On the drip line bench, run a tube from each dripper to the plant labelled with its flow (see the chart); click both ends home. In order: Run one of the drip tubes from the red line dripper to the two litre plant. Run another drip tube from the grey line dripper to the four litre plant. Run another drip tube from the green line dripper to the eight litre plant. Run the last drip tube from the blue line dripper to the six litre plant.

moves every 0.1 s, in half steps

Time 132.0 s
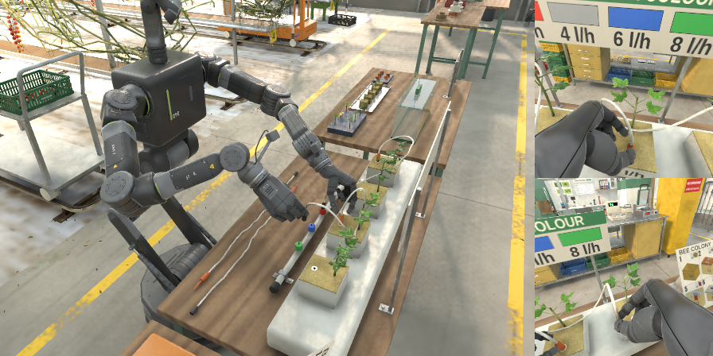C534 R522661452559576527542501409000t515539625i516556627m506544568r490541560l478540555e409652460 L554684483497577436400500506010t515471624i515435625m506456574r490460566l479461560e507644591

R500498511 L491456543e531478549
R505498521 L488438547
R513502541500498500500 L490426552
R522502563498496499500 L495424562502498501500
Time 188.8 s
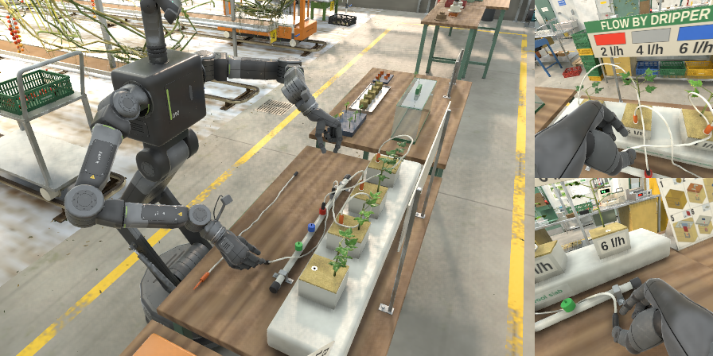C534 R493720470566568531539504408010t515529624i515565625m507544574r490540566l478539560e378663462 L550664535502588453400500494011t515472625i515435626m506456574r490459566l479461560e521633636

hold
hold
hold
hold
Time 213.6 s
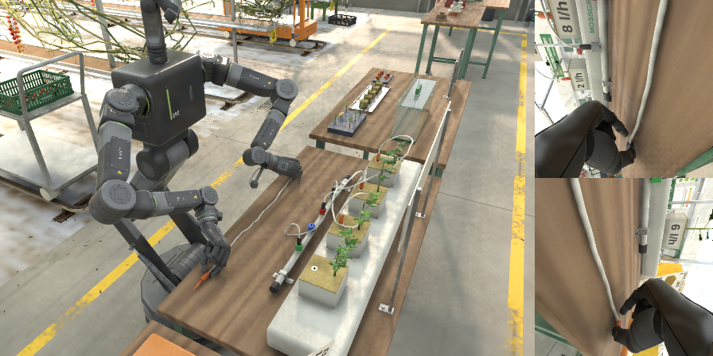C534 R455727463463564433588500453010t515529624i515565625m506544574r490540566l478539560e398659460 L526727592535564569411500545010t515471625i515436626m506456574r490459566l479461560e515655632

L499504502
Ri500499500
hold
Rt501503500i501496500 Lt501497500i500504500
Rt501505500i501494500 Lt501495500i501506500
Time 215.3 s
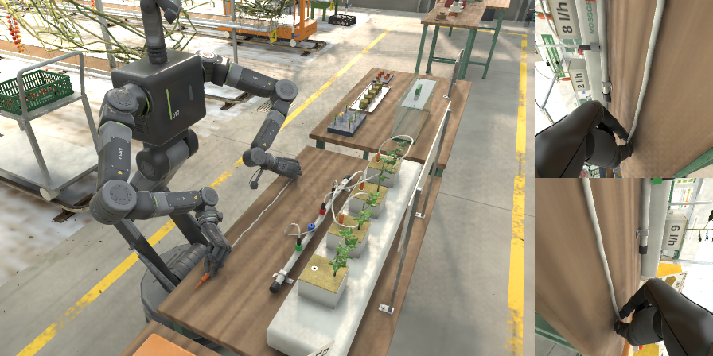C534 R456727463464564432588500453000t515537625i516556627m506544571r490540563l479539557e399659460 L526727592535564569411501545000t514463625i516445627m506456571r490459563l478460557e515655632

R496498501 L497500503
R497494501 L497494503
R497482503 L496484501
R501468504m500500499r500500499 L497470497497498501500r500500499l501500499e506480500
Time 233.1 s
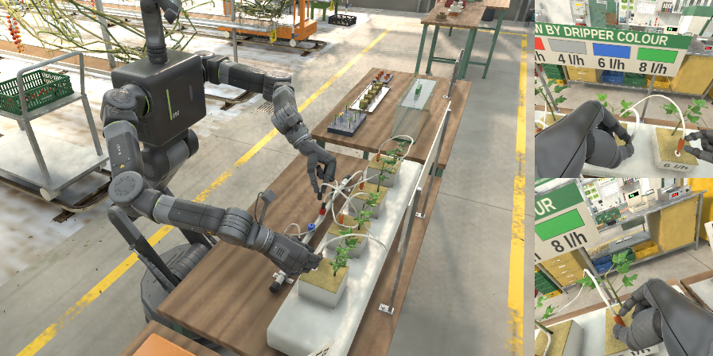C534 R529681434562559552560507421005t515533624i516561626m506544574r490540566l478539559e413653462 L536661476493577436401499510000t515464625i517447626m506456568r490459561l478460555e508631589

R500490506
hold
hold
hold
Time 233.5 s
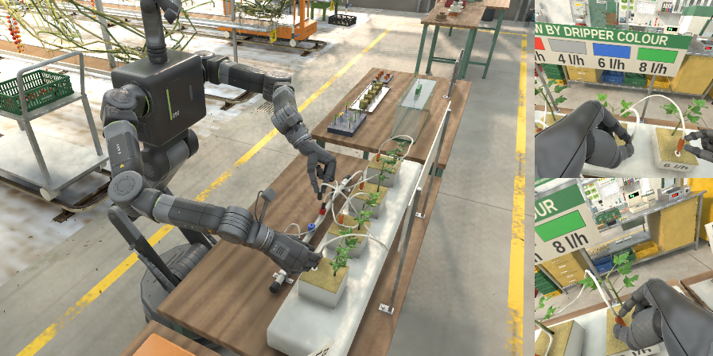C534 R529680434562559552560507421004t515533624i516561625m506544574r490540566l478539559e412653461 L536661476493577436401499510000t515464625i517447626m506456568r490459561l478460555e508631589

hold
hold
hold
R501496504
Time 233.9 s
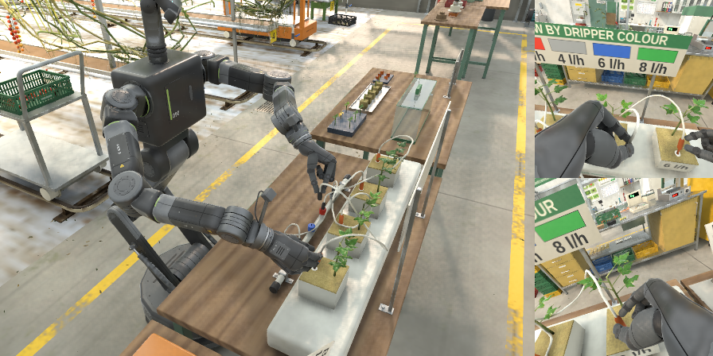C534 R529680434562559552560507421004t515533624i516561625m506544574r490540566l478539559e412653461 L536661476493577436401499510000t515464625i517447626m506456568r490459561l478460555e508631589

hold
R499496504
hold
hold
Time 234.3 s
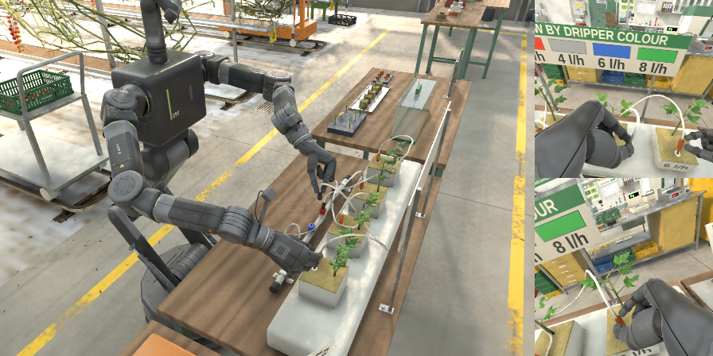C534 R529680434562559552560507421004t515533624i516561625m506544574r490540566l478539559e412653461 L536661476493577436401499510000t515464625i517447626m506456568r490459561l478460555e508631589

R507496498
R514496496
R518496502
R515498512
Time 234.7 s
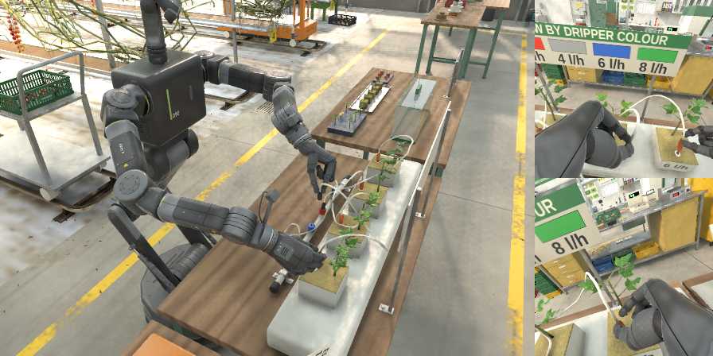C534 R532680434561559552561507421004t515533624i516561625m506544574r490540566l478539559e416652462 L536661476493577436401499510000t515464625i517447626m506456568r490459561l478460555e508631589

R509496512
hold
hold
hold
Rt500502500i500497500
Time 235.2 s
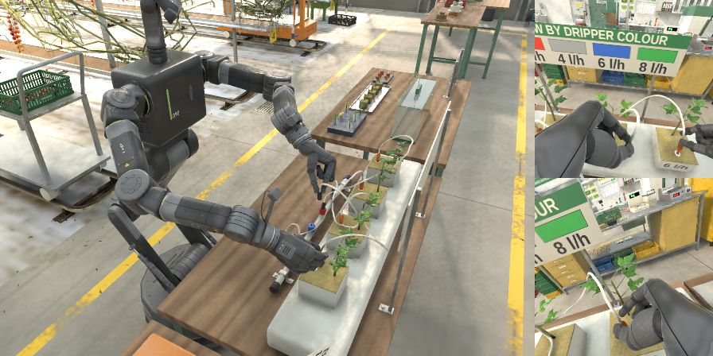C534 R533680434562559552560507421004t515533624i516561625m506544574r490540566l478539559e417652463 L536661476493577436401499510000t515464625i517447626m506456568r490459561l478460555e508631589

Rt500505500i500495500
hold
Rt500504500i501495500
Rt500504500i501495500
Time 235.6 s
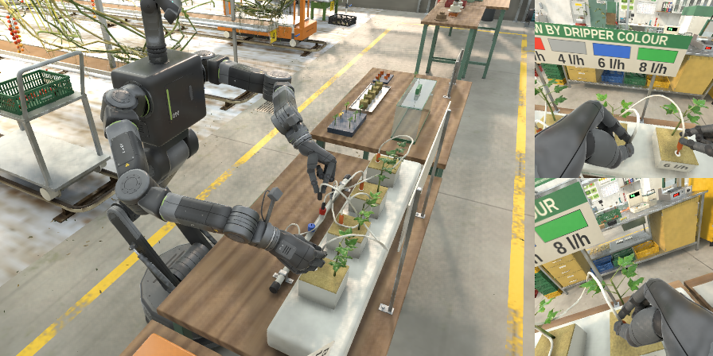C534 R533680434562559552560507421000t515537625i516556626m506544574r490540566l478539559e417652463 L536661476493577436401499510000t515464625i517447626m506456568r490459561l478460555e508631589

Rt500505500i501494500
Rt500506500i501494499
Rt500508499i501493498
Ri500496499
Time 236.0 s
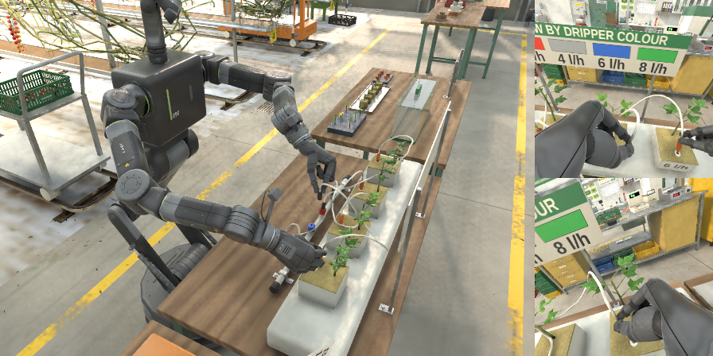C534 R533680434562559552560507421000t515538626i516555627m506544574r490540566l478539559e417652463 L536661476493577436401499510000t515464625i517447626m506456568r490459561l478460555e508631589

Rt501515495i502485495m500500498r500500499l501500499
Rt501511496i502488496m500500497r500500498l501500498
Ri502488496m500500497r500500497l501500497
Rt501512496i502488496m500500497r500500497
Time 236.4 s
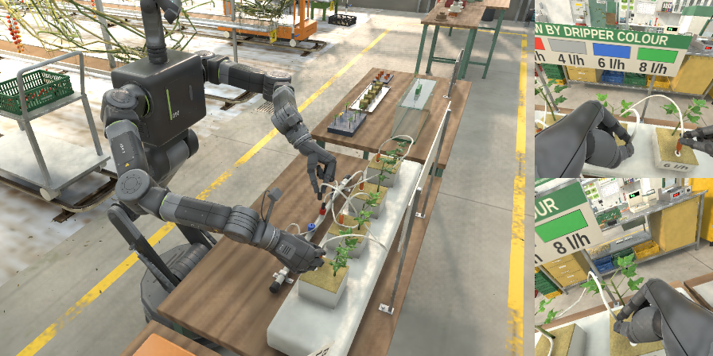C534 R533680434561559552560507421000t515537626i516552626m507544571r490540564l479539557e417652463 L536661476493577436401499510000t515464625i517447626m506456568r490459561l478460555e508631589

Rt501515495i502488496m500500497r500500497l500500498
Rt501516495i502487495m500500497l500501498
Rt501517494i502486495m500500497r500501498
Rt501515495i502488496
Rt501507497i501497498m500500502r500500501l500500501
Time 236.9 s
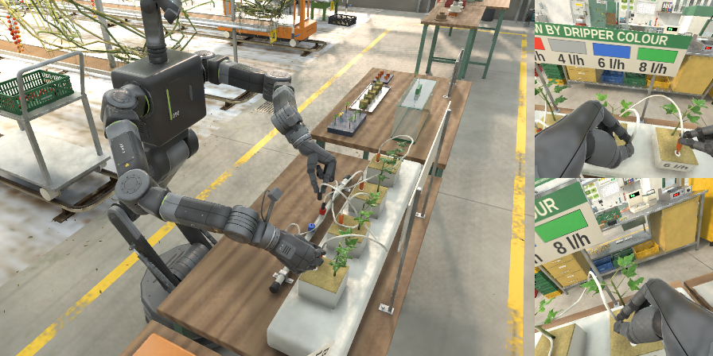C534 R533680434561559552560507421000t515537626i516552626m507544567r490541561l479540555e417652463 L536661476493577436401499510000t515464625i517447626m506456568r490459561l478460555e508631589

Rt500498499i499506500m500500506r500500502
Rt500495499i499510500
Rt500495499i499513499m500500504r500500502l500500502
Rt500496499i499510498r500500502
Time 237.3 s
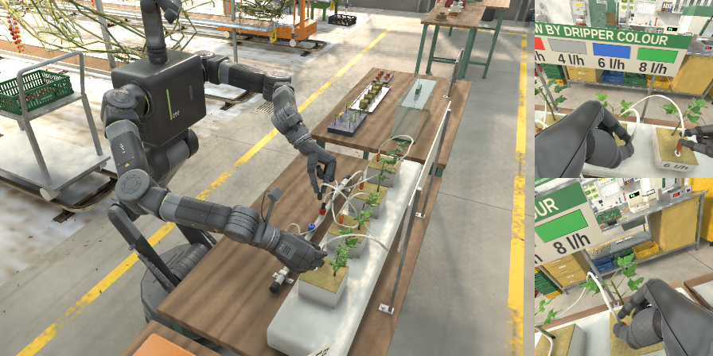C534 R533680434562559552560507421003t515533625i516559626m507544573r490540563l479540556e417652463 L536661476493577436401499510000t515464625i517447626m506456568r490459561l478460555e508631589

Rt500498500i499504499
Rr500500502l500500502
Ri500499501
hold
Rl500499501
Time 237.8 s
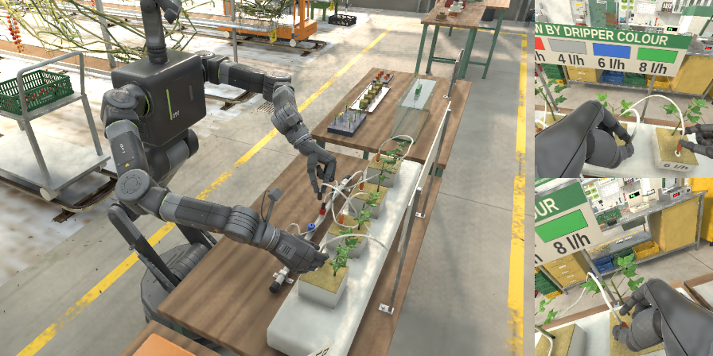C534 R533680434562559552560507421007t515531625i515563626m507544574r491540565l478540559e417652463 L536661476493577436401499510000t515464625i517447626m506456568r490459561l478460555e508631589

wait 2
R499500502l501500500
R501502503
R501502503
hold
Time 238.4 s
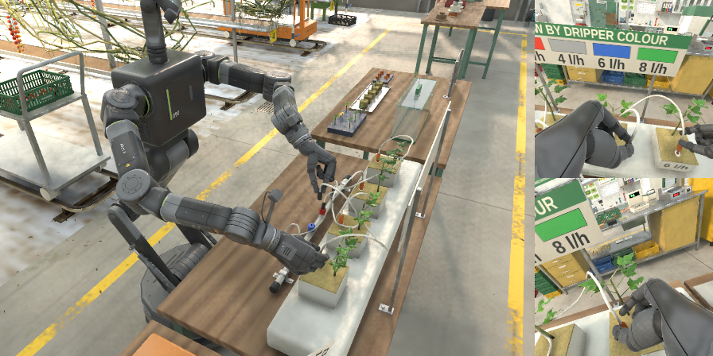C534 R533681434562559552560507421007t515531625i515563626m507544574r491540566l479539560e417653463 L536661476493577436401499510000t515464625i517447626m506456568r490459561l478460555e508631589

hold
hold
Rt500506500i500494500
hold
Rt500506500i501494500
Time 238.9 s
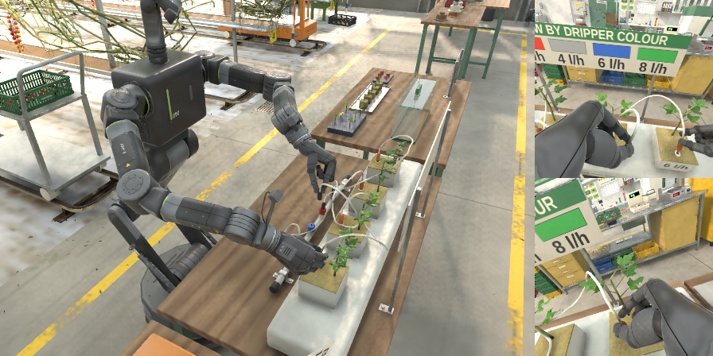C534 R533681434562559552560507421001t515535625i516558626m507544574r491540566l479539560e417653463 L536661476493577436401499510000t515464625i517447626m506456568r490459561l478460555e508631589

Rt500506500i501494500
Rt500501500i501494500
Ri501494499
Rt500500499i501493498
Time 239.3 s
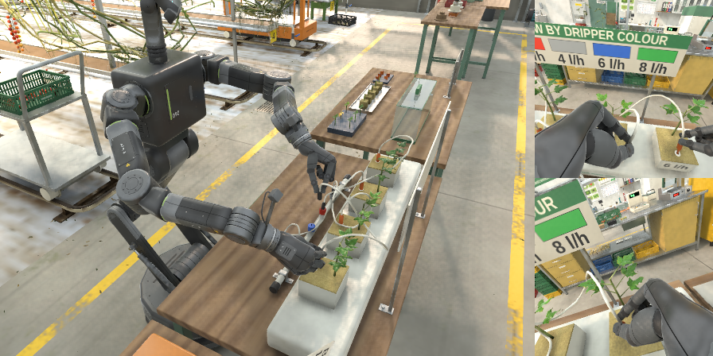C534 R533681434562559552560507421000t515535625i517553626m507544574r491540566l479539560e417653463 L536661476493577436401499510000t515464625i517447626m506456568r490459561l478460555e508631589

Rt500507498i500496498
Rt500512497i501492497m500500498r499500499l500500498
Rm500500497r500500497
Rm500500497l500500497
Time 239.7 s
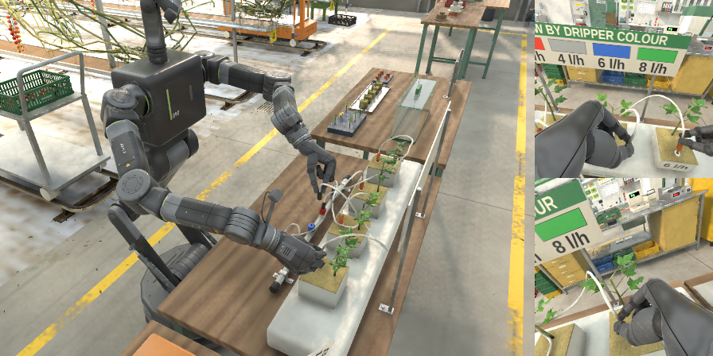C534 R533681434561559552561507421000t515537625i516553626m507544572r490540564l479539558e417653463 L536661476493577436401499510000t515464625i517447626m506456568r490459561l478460555e508631589

Rt501512496i502489496m500500497r500500497
R493498502t502517494i503484494m500500497r500500497l501500498
R487498502t502520493i504482493m500500497l501501498
R481498500t501520492i503482492m500500497r500500497l501501498
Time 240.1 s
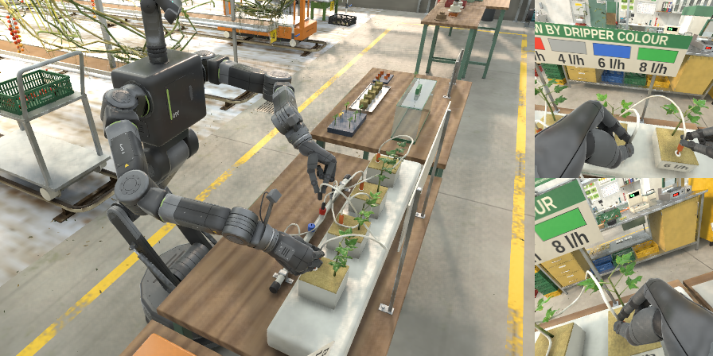C534 R531681434561559552560507421000t515537625i517551625m507544568r490540561l479540555e416653463 L536661476493577436401499510000t515464625i517447626m506456568r490459561l478460555e508631589

R483500500m500500497l500500498
R489506502t501516495i502487495m500500497r500501497l500500498
R495510502m500500497l500500498
R499510504t501515495i502488495
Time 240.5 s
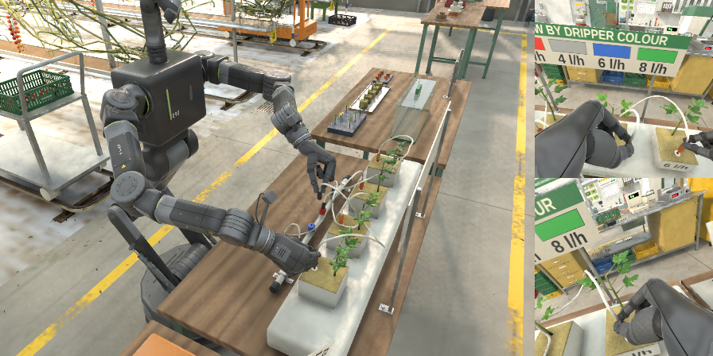C534 R530681434562559552560506421000t516537625i517551625m507544564r491541558l479540553e414653462 L536661476493577436401499510000t515464625i517447626m506456568r490459561l478460555e508631589

R499510504t501517494i503487494m500501499r499501499l500501499
Rt501518494i503485494r499502499
Rt501519493i503484493r499501500
Rt499520493i500483493m500500501
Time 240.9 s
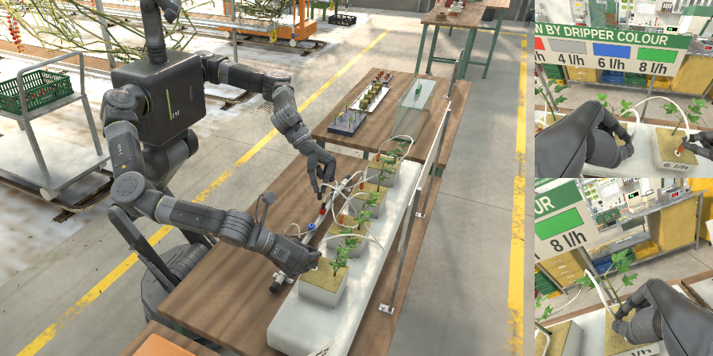C534 R530682434562559552560506421000t517538625i518551625m507545564r490542557l478541552e414654462 L536661476493577436401499510000t515464625i517447626m506456568r490459561l478460555e508631589

Rt499521492i499482492r500500501l500500501
Rt502522491i504481491
Rt502524491i504480491
R499512504t502525490i504479490
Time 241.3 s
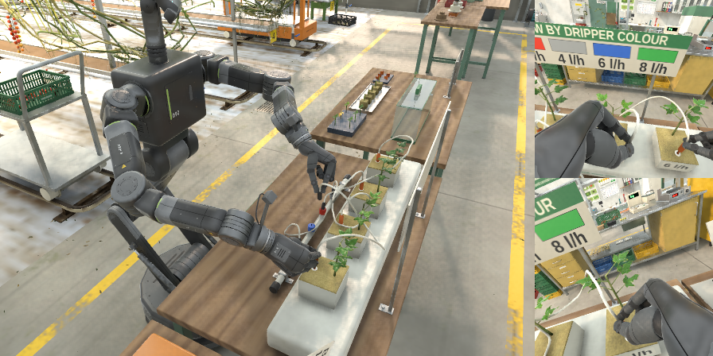C534 R530681434562559552560506421000t516538625i517551625m507545565r490542558l478541553e414654462 L536661476493577436401499510000t515464625i517447626m506456568r490459561l478460555e508631589

R497518503t502525489i504478489
R497524503t502526489i504477489r500500499l501500499
R497528503t502527488i504476488
R497530503t502528487i504475487m500500499
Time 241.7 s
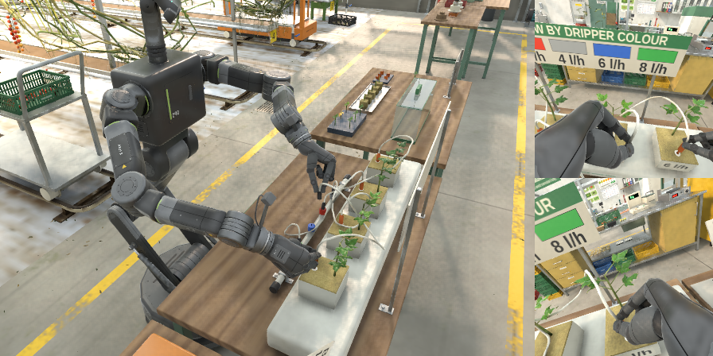C534 R530682433563558552560506420000t516538625i518550625m507545565r490542557l479541552e414654463 L536661477493577436401499510000t515464625i517447626m506456568r490459561l478460555e508631589

Rt502530486i504474486r500501499l500501499
Ri504473486
Rt502531486m500500499
hold
Rr500500499
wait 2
R497534503
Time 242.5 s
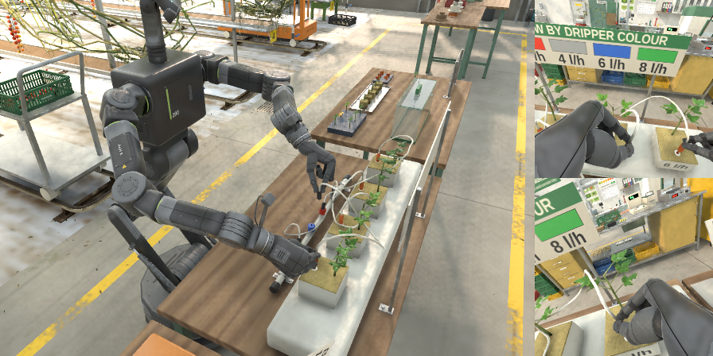C534 R530682433563558552560506420000t517538625i518550625m507545563r490543556l478542551e414655463 L535661477493577436401499510000t515464625i517447626m506456568r490459561l478460555e508631589

R497542503
hold
hold
L503500499
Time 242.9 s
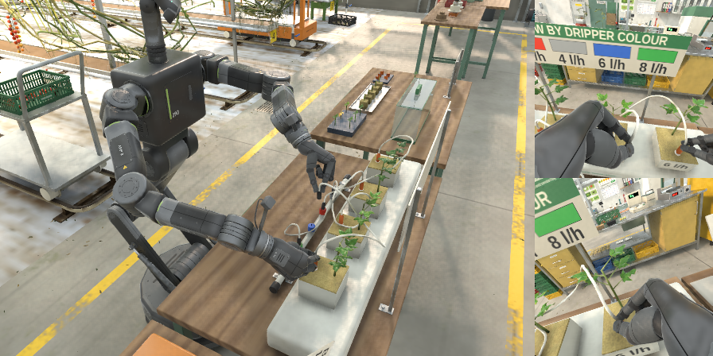C534 R529685434563558552560506421000t517538625i518550625m507545563r490543556l478542551e415656463 L536661477493577436401499510000t515464625i517447626m506456568r490459561l478460555e508631589

hold
Ri505473485
hold
hold
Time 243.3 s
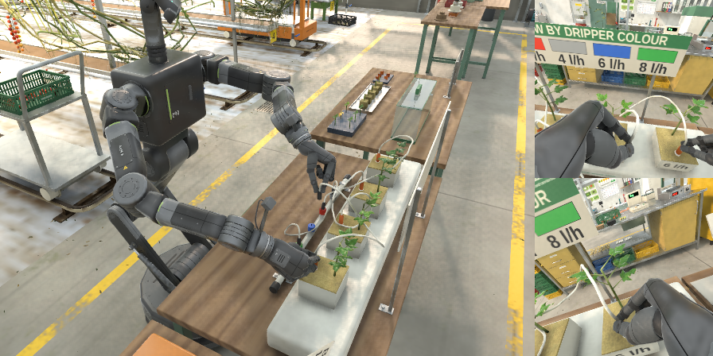C534 R530686434562558552560506421000t516538625i517549625m507545563r490543556l478542551e415656463 L536661476493577436401499510000t515464625i517447626m506456568r490459561l478460555e507631589

R496522501
R496526501
R495526502
hold
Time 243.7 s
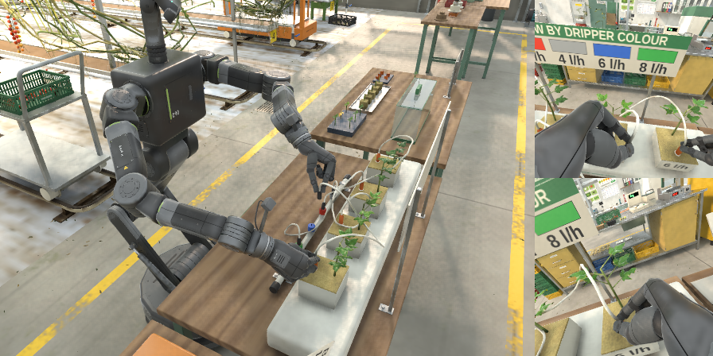C534 R530686434563558552561506421000t516538625i517549625m507545563r490543556l478542551e415656464 L536661477493577436401499510000t515464625i517447626m506456568r490459561l478460555e507631589

hold
R497516501
R499508504
R499500504
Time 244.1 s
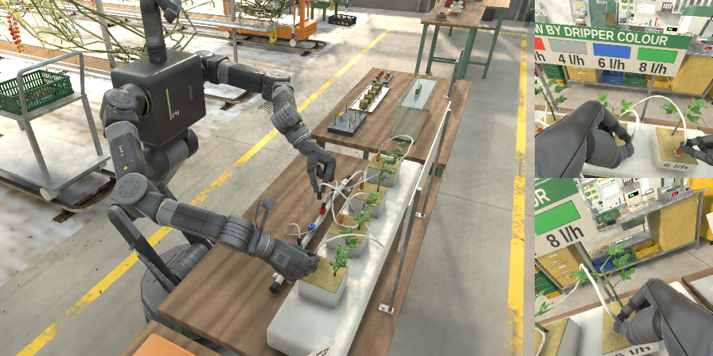C534 R530686434562559552560506421000t516538625i517549625m507545563r490543556l478542551e415656463 L536661476493577436401499510000t515464625i517447626m506456568r490459561l478460555e508631589

R501494504
R501492504
Ri505474486
Rt502525490i504479490
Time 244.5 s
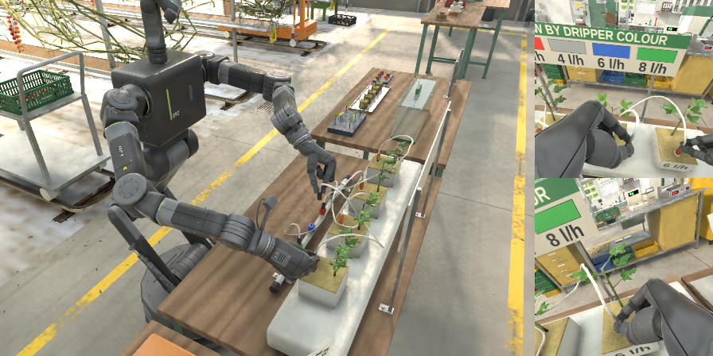C534 R530686434561559552560507421000t516538625i517549625m507545563r490543556l478542551e414655463 L536661476493577436401499510000t515464625i517447626m506456568r490459561l478460555e508631589

Rt501520493i503485494m500500501r500500501
Rt500514496i501490497l500499501
Rt500512496i501492497m500500502r500499502 L499500510
Rt500504498i500501500m500499505r500498503l501499503 L499504521497498501500
Rt500495499i499511501m500500506r500498506l500499503 L498510542497494501500
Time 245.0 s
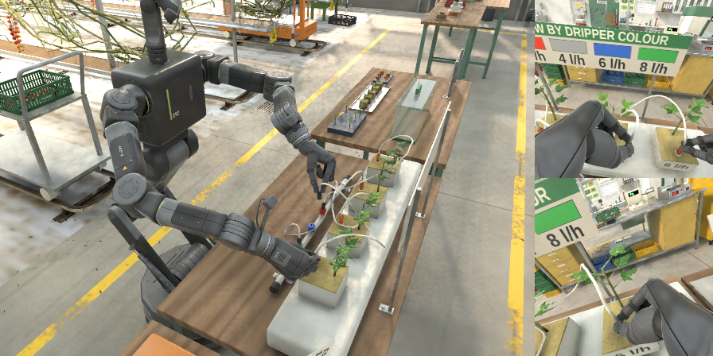C534 R530685434561559552560507421000t515536625i517550625m507544566r490542558l478541553e414655463 L536662477493576436400499510000t515464625i517447626m506456568r490459561l478460555e509631591

Rt499493499i498515501m500500506r500499504l501498506 L497518563497490501500
R496492501t500493499i498515499m500500506 L497526582496488501500
R489490496i499508499m500500502r500500502l501499504 L496538594495486502500r500499499
R484482492t501498500m500500502r500500502 L496554590495486502500e524536574
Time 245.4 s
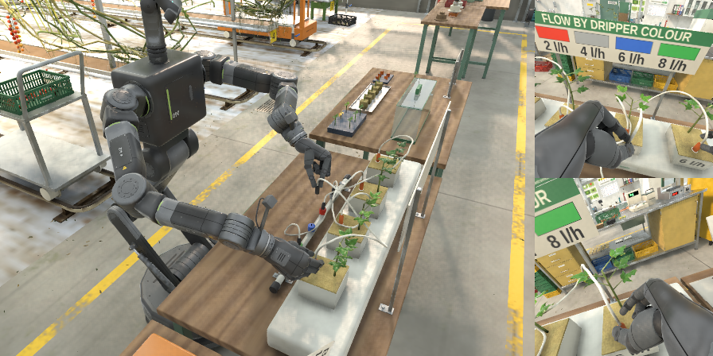C534 R529684433562559552560507421011t515528624i515565625m507544573r490540562l479539558e414655463 L536667492498575433400498502000t515464625i517447626m506456568r490459561l478460555e515636604

R477472488m500499501r500500502 L497570575497488501500e514540562
R474454482t500501500m500499501r500500502 L496586554497492501500m500500501r500500501e504548544
R471436481m499500501r500500502 L497600533e493556525
R467424491497502503500 L497606520e489556513
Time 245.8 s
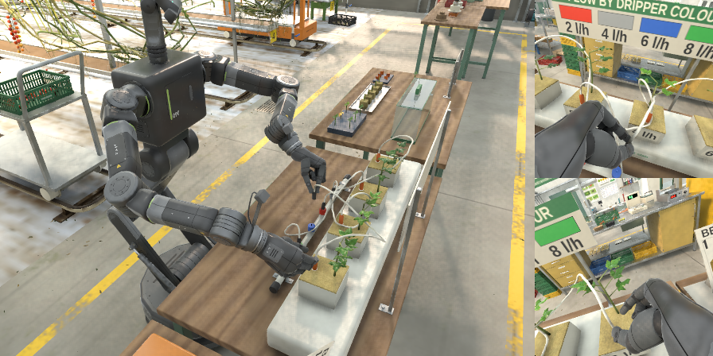C534 R525677430562559552560507421011t515529624i515565625m507543574r490540565l479539559e410652460 L535683503501573432400497495000t515464625i517447626m506456569r490459561l478460555e516646614

R464424506493504508500 L500598513m500500499r500500499e486552504
R462440529488508515500 L500582511e487542500
R459456549484512522500 L499562508
R455474567480514527500 L498544506
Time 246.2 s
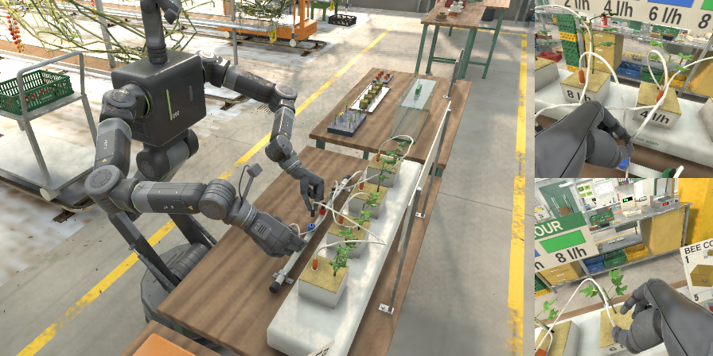C534 R517665433558568544556506417011t515529624i515565625m506544574r490540566l479539559e400644456 L535701505501573432400497496000t515464625i517447626m506456568r490459560l478460555e514654615

R454486577477516528500e468468489 L499528504
R456494576478516526500e481474493 L499514502
R460496571479514524500
R469496557484510522500
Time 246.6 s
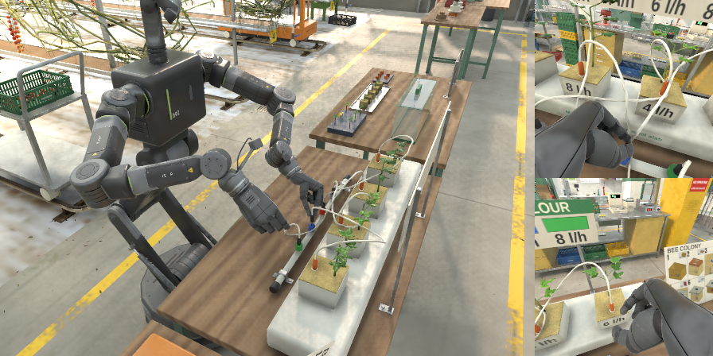C534 R508664446549583526545502411011t515529624i515565625m506544574r490540566l479539559e395639454 L535705505501573432400497496000t515464625i517447626m506456568r490459560l478460555e512657614

R479496541488508517500
R487498525494504511500
hold
R498498506499500502500
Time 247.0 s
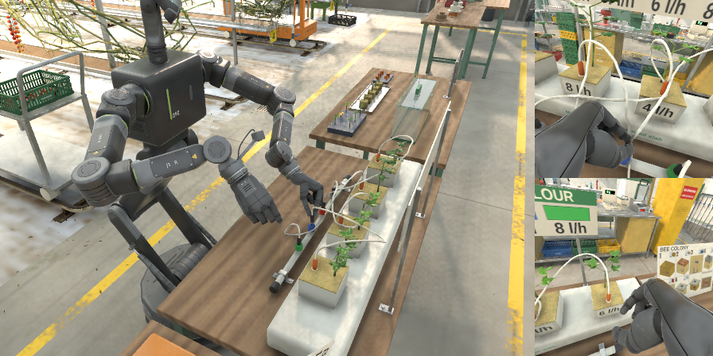C534 R505664451543588520542500409011t515529624i515565625m506544574r490540566l479539559e396638454 L535705505501573432400497496000t515464625i517447626m506456568r490459560l478460555e512657614

hold
hold
hold
L501502504
L501508504
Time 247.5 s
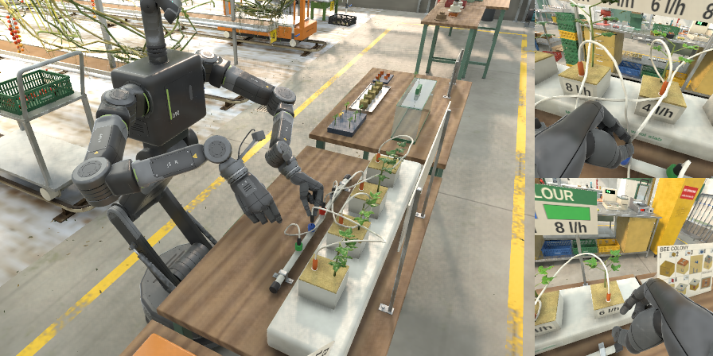C534 R505664451543588519542500409011t515529624i515565625m506544574r490540566l479539559e396638454 L535705505501573432400497496000t515464625i517447626m506456568r490459560l478460555e512657614

L501512504
L501512504
L499512502
L499510502
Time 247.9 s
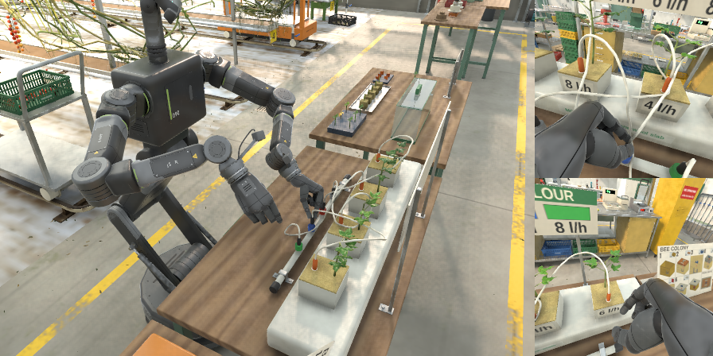C534 R505664451543588520542500409011t515529624i515565625m506544574r490540566l479539559e396638454 L535708505501573432400497496000t515464625i517447626m506456568r490459560l478460555e512658614

hold
hold
hold
L502504507m500500501r500500501
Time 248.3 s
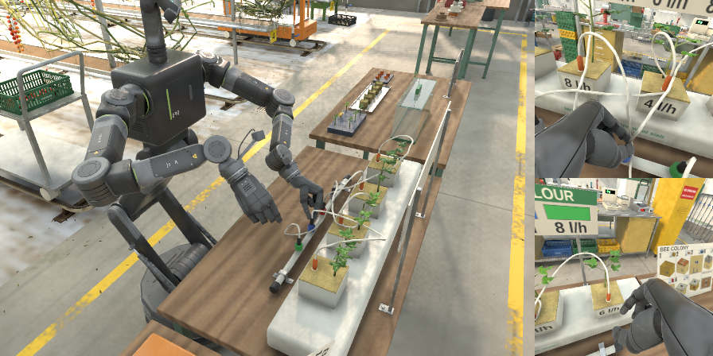C534 R505664452543588520542500409011t515529624i515565625m506544574r490540566l479539559e396638454 L535708505501573432400497496000t515464625i517447626m506456568r490459560l478460555e512659614

L503506510
L501512509l501500501
L500516506m500500501
L500522506
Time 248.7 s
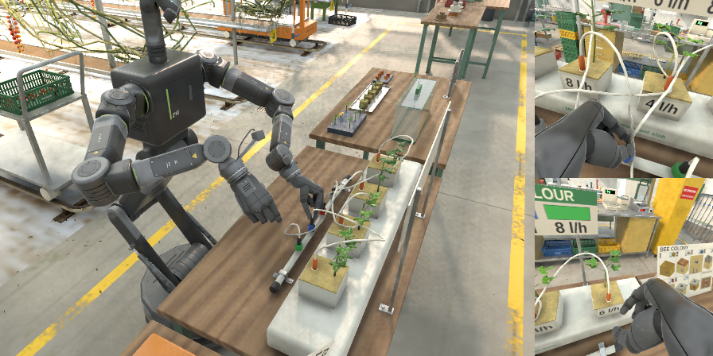C534 R504664452543588519542500409011t515529624i515565625m506544574r490540566l479539559e397638454 L535709506501573431400497496000t516464625i517447626m506456569r490459561l479460556e511659615

L501524504r500501501
L499522504
hold
hold
